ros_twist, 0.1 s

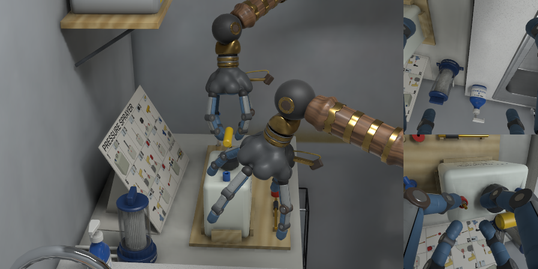R 615 233 248, -18 27 -94, 37 91 19, 46, tips 0 -33 179, 33 0 179, 0 33 179, -33 0 178. L 403 543 268, 36 4 -93, -91 23 -35, 195, tips 0 110 179, 110 0 179, 0 -110 179, -110 0 179. Base. Camera -191 1672 1084, 47 -76 -45, -86 -52 -3

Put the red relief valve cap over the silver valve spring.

right_twist: {linear: {x: 0.000, y: 0.001, z: 0.179}, angular: {x: 0.00, y: 0.00, z: 0.00}}
right_gripper: {position: 0.049}
right_thumb: {thumb_x: 0.000, thumb_y: 0.000, thumb_z: 0.000}
right_index: {index_x: 0.000, index_y: 0.000, index_z: 0.000}
right_middle: {middle_x: 0.000, middle_y: 0.000, middle_z: 0.000}
right_ring: {ring_x: 0.000, ring_y: 0.000, ring_z: 0.000}
left_twist: {linear: {x: 0.000, y: 0.000, z: 0.000}, angular: {x: 0.00, y: 0.00, z: 0.00}}
left_gripper: {position: 0.195}
left_thumb: {thumb_x: 0.000, thumb_y: 0.000, thumb_z: 0.000}
left_index: {index_x: 0.000, index_y: 0.000, index_z: 0.000}
left_middle: {middle_x: 0.000, middle_y: 0.000, middle_z: 0.000}
left_ring: {ring_x: 0.000, ring_y: 0.000, ring_z: 0.000}
cmd_vel: {linear: {x: 0.000, y: 0.000}, angular: {z: 0.00}}
